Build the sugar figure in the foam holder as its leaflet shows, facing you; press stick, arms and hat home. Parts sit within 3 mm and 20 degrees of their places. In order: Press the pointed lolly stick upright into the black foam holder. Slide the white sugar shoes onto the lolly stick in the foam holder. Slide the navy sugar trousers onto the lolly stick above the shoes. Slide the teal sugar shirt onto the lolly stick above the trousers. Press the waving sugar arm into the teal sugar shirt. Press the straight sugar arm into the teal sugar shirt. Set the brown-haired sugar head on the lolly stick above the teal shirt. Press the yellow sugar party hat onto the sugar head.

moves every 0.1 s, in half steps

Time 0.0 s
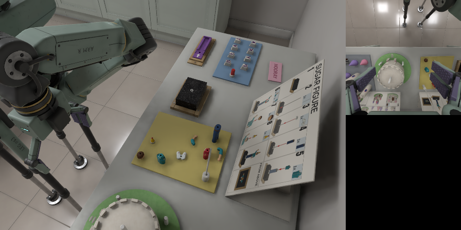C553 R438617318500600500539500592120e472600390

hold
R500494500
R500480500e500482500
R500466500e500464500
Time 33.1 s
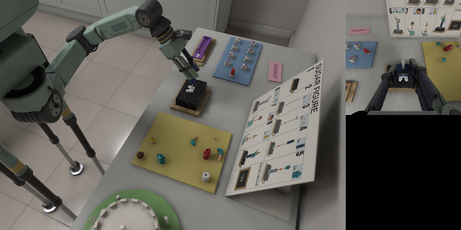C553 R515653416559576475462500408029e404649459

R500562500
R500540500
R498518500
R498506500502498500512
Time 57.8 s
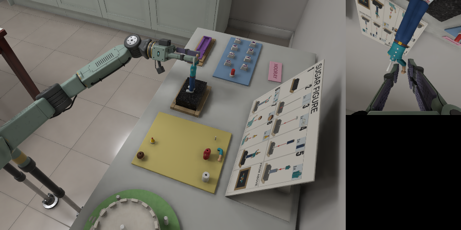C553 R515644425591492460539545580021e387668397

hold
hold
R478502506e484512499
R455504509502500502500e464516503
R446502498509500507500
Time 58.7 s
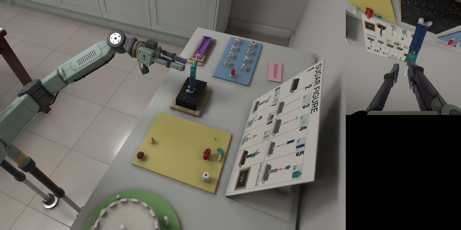C553 R502645414591516461534527590021e368664401

R498516390566516527512
R518522386564522529500
R532526387560524532516
R546530386555524536500e584384492
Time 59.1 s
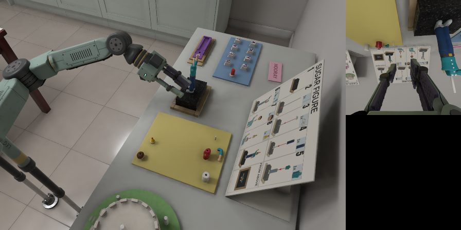C553 R505650390578552466544492589037e370642403

R558534387547520541516e615388476
R568538391538514547500e639398456
R571542399528506550512
R573544408520494553500
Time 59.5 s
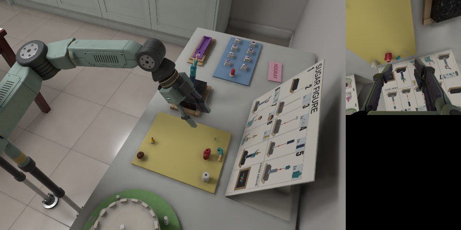C553 R519658367551583477559485580056e399620395

R574546418516482555500
R565542435514476551500
R555540452513474543500
R546538465513474539500
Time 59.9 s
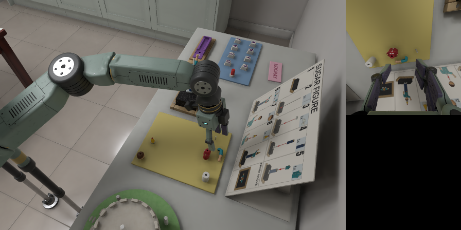C553 R533668353519598491549498587060e432616369

R534532475512480531500
R523524482510486523500
R511516491507492514500
R504510498504496506500
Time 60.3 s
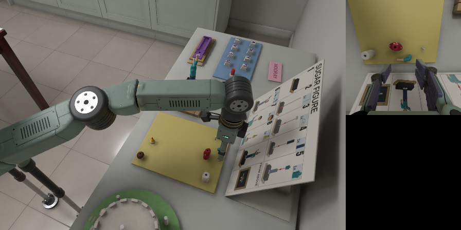C553 R538672348501600499539501592060e448622347

R500506502502498502500
hold
hold
hold
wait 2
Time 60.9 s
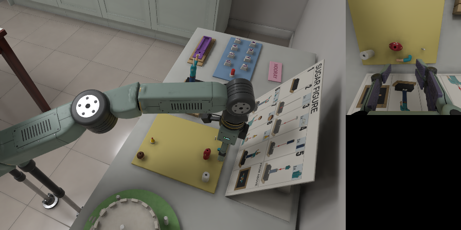C553 R538673349500600500539500592060e448622346

hold
R502500502
hold
hold
hold
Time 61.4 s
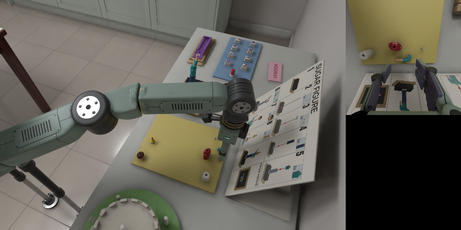C553 R538673349500600500539500592060e449622345

R500522500
R500544500
R502550500
R500540500
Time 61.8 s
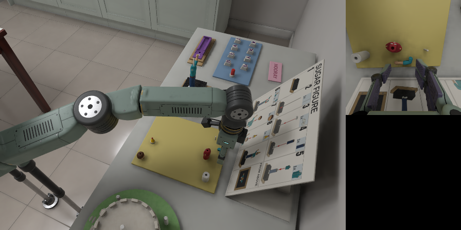C553 R538680349500600500539500592060e448625347

R500524500
hold
hold
R500500500500500500460
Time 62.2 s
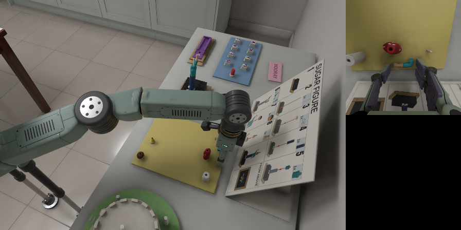C553 R538683349500600500539500592060e448626348

R500500500500500500460
R500500500500500500460
R500500500500500500460
R500500500500500500490
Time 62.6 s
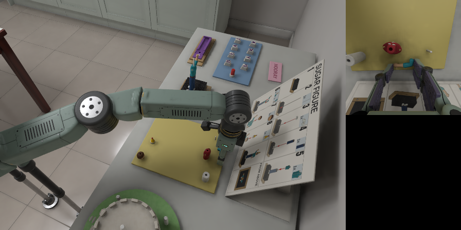C553 R538683349500600500538500592048e448626348

R500500500500500500490
R500500500500500500490
hold
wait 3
R498474506497512490500
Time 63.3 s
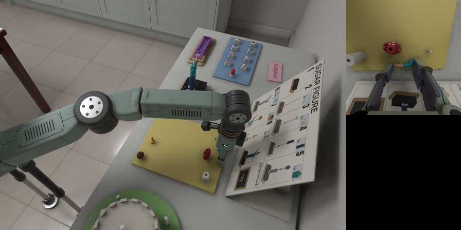C553 R538683349500600500538500592048e448626348

R493448513494524476500
R484428527491534465500
R475424540491544457500
R468426551492548452500
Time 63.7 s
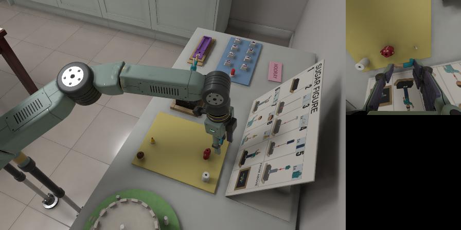C553 R536670354523597494559491580048e432617370

R462432557496548450500
R461438563502546448500
R457446567506544445500
R455452573508542443500e375560579
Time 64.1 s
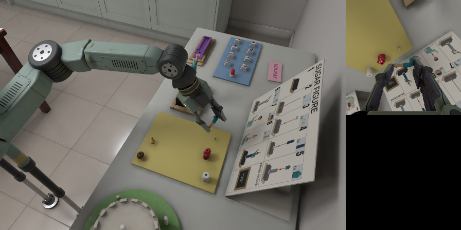C553 R527657366553583483574464557048e406618391

R454456578512540443500e379584567
R454464580516536443500e393594550
R454472580518532443500
R452480584522528440500
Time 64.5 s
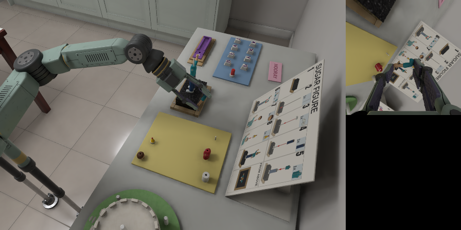C553 R517649383577557473563429531048e382636402

R452486588524526438500
R458496587526522438500
R464504585526516440500
R475510574522510448500
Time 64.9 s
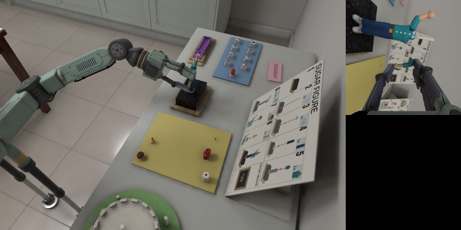C553 R507647401591525467529404507048e370665400

R490512557517506459500
R510512533510502473500
R521510514505500488500
R518504505504500496500
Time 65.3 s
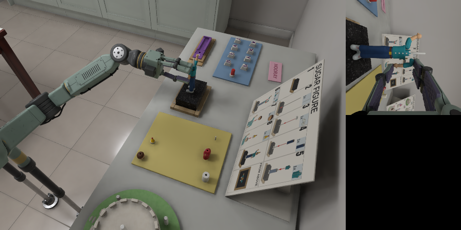C553 R508649410594508466508400498048e374678395

R508500501502500498500
R502500500
hold
hold
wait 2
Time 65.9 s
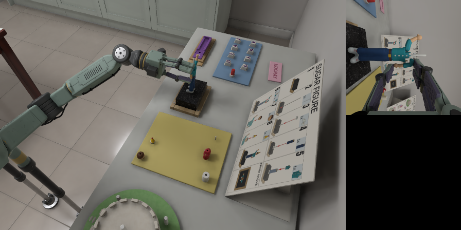C553 R509649410594507466507400497048e375678395

R498508502
R498512504
R498510504
hold
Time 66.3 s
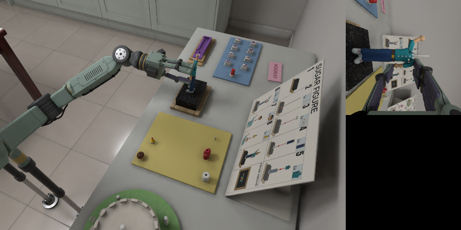C553 R509651410594507466507400497048e375679395

hold
R500506500
R500510498
R500508498
hold
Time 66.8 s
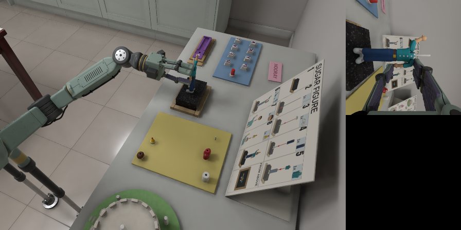C553 R509652410594507467506400497048e375680394

R502500500
R502494500
hold
hold
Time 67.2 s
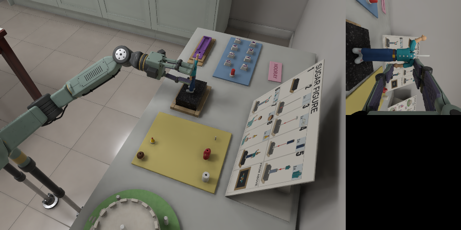C553 R509651410594507466507400497048e375679395

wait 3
R500502500
R500504500500500500510
R500504500
hold
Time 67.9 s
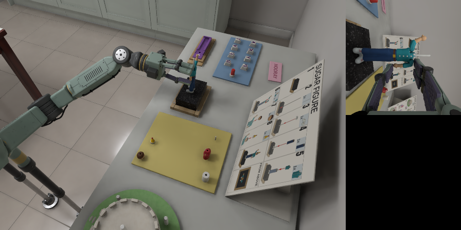C553 R509652410594507466507400497053e375679395

hold
hold
hold
R478500504512504501500
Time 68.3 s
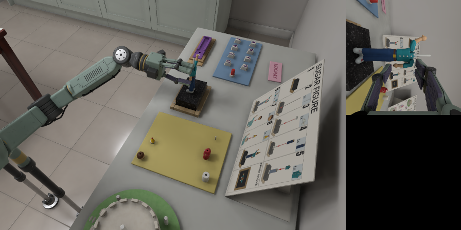C553 R509652410594508466507400496058e375679395

R458498507528508504500
R442496500546514505500
R439498484559520506500
R442502470563526507500
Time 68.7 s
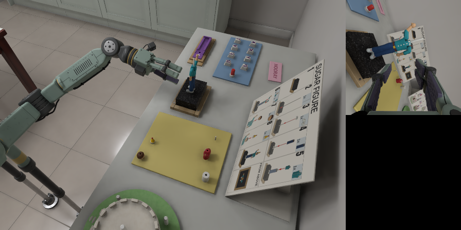C553 R496651409589524462508408461058e368675397

R447502460563530507497
R450504450563534505500
R456504445561536506495
R460506441559540506500
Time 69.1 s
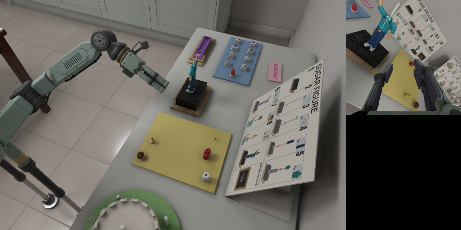C553 R486652398578546458497435424052e363667400

R466508440557542506496
R467510438554546504500
R469510438550550504495
R471512436546552505500
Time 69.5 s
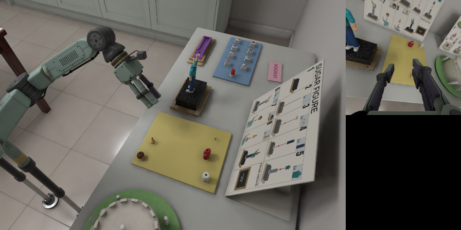C553 R479654385561566456469469410043e363659402

R473514436544554505495
R475516436542556505500
R477518437538558505497
R477522437534560505500
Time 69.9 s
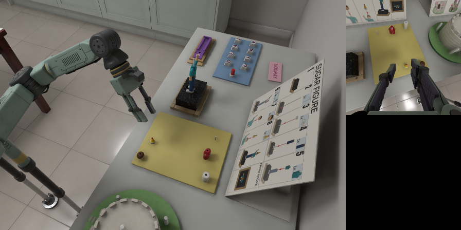C553 R474658371540581458434494425037e369652403

R479526439531560506500
R482530441529564506500
R484534445525564506500
R486540449521564507500
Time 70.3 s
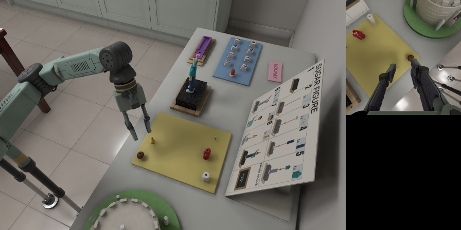C553 R470665359518591462407502462037e379649402

R491542457517560507500e546482493
R494536470513548507500e530468496
R497524484506530506500e520474497
R499512492502516502500
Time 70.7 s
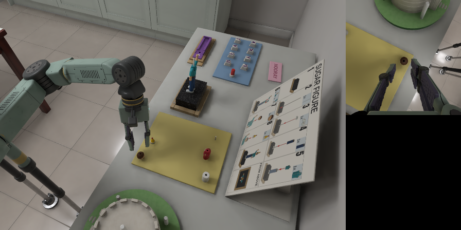C553 R469671353502594466400500492037e386644401

R500506496502508500500
hold
hold
R500500500
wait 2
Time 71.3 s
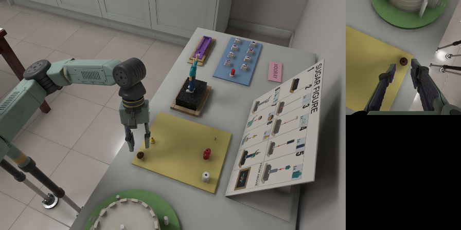C553 R469672353502594466400500494037e387644401

R499520492498502500500
R501540484
R501546482
R501538486
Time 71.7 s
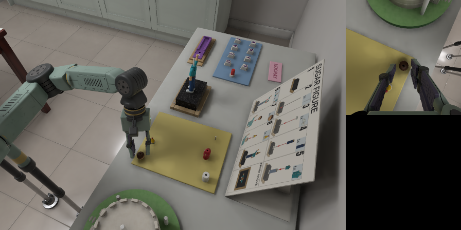C553 R469680350501594466400500495037e387648401

R499522492
hold
hold
R500500500500500500463
hold
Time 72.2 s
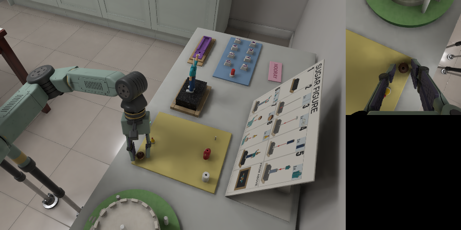C553 R469681349502594466400500495037e387650401

hold
hold
hold
hold
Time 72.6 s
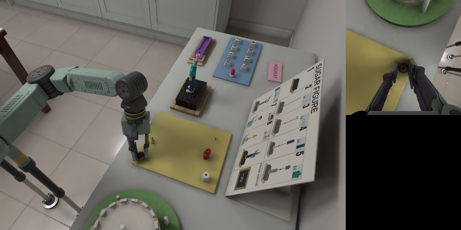C553 R469681349502594466400500495024e387650401

hold
hold
R504474506504484506500
R509446513509464511500
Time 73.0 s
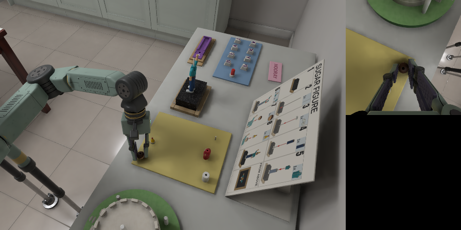C553 R470680350502594467400499491024e387648401

R516426523513446513500
R525420534515436515500
R531418544515428515500
R536422550515426513500
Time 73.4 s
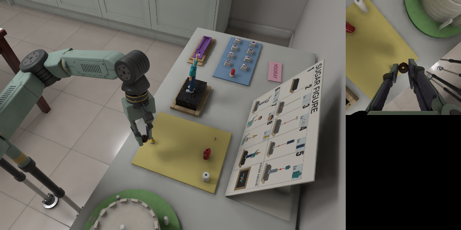C553 R474663357504597477415491448024e391630399

R538428553515428509500
R542428559517426507500
R542434559516428503500
R543436561516426501500
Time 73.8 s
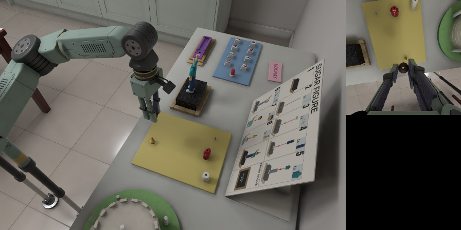C553 R483648369506599491455494411024e395614394

R545440565514424499500
R547442567514426497500e534462469
R549444569514426495500e546482471
R549450571513426491500e552496472
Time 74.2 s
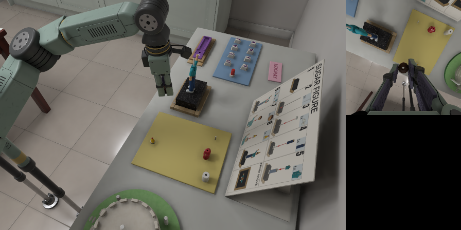C553 R493635383508600504509503400024e403606387

R549456571513428489500e552496468
R552458574513428487500e553488460
R554464576513426485500e555484454
R554474578513428483500e560492449
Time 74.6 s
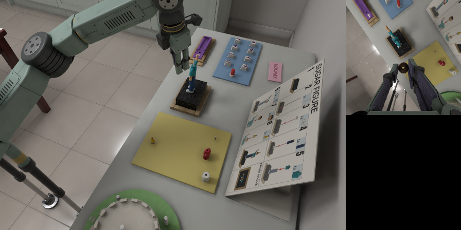C553 R503626399511598517560507420024e415604378

R554492578513430481500e558504450
R552510574512434479500
R538520553511452483500
R524524532507472489500
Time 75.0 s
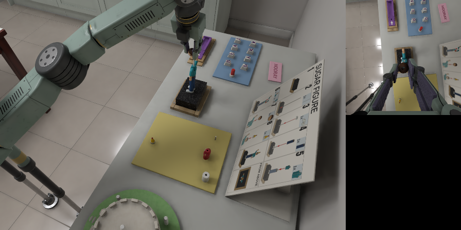C553 R513626413512595529590502456024e427605368

R513518517504486494500
R507512510502494498500
hold
hold
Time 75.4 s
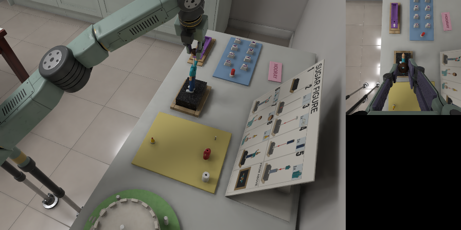C553 R515628415513594531593500462024e429606368

hold
hold
hold
R500508498
R500514498
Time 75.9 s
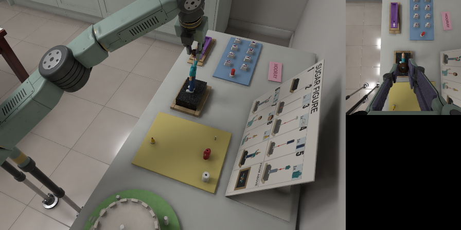C553 R515630415513594531592500462024e428606369

R498516500
R500514500
R500510500
R500504500
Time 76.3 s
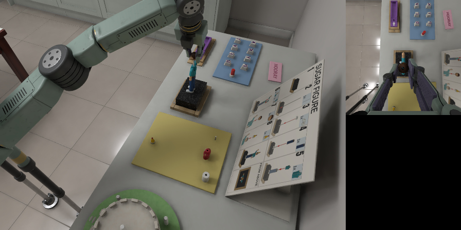C553 R514632415513594531592500462024e426608371

hold
hold
R500516500500498498500
R500532500
R500536502
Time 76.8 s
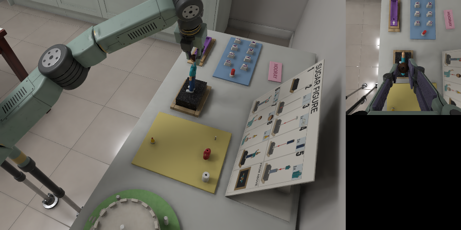C553 R515635415513594532593499463024e425609374

R500528500
R498516500
R498506500500500500510
R500500500
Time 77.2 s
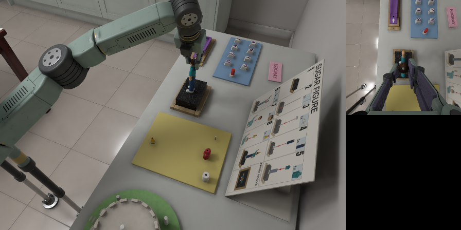C553 R514639415513594531593499463024e423611376

hold
hold
hold
hold
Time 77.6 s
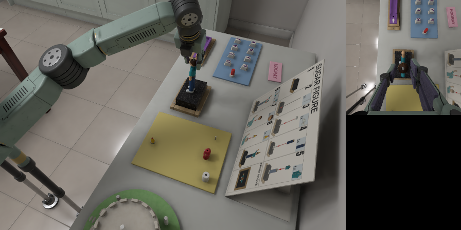C553 R514639415513594531593499463034e423611376

R488498475500502500500
R474498446500506502500
R456506419498512502500
R443520404496516502500
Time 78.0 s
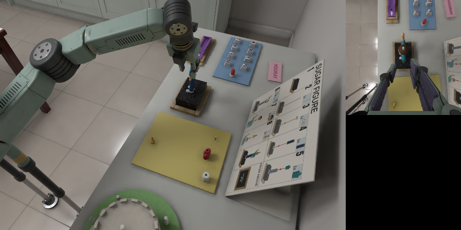C553 R508640402515594531590500457034e415611382

R432534399496518502500
R431542403496518504497
R429554405494520504500
R429560409494520504496
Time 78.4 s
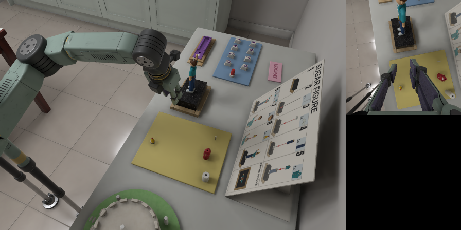C553 R494649382518595527583500445030e401614392

R432566415496518504500
R432572419496518504500e466540525
R437576428496518504500
R448574442496516504500
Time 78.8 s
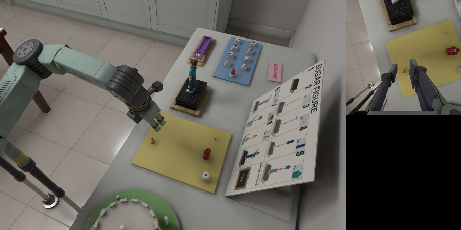C553 R480664366520595524575501434029e393621397

R465562460496512502500
R482544479496508502500
R493526492
R498512496
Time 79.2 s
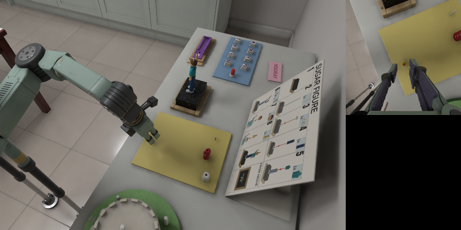C553 R477672361520596521572500431029e390626399

R500504500
hold
hold
hold
hold
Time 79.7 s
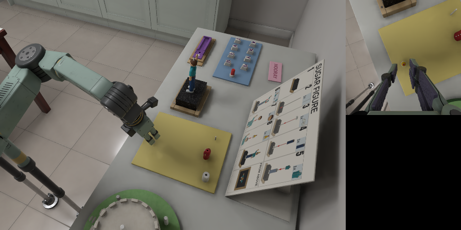C553 R477673361520596521572500431029e390627399

R504520504
R509540507
R509546509
R509538507
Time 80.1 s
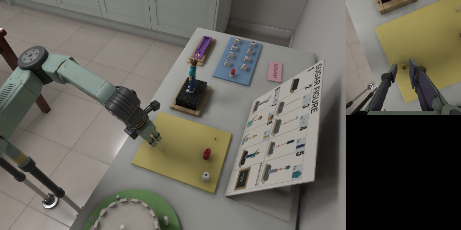C553 R478679363520596521572501431030e391630399

R504522504
hold
R500502500500500498471
hold
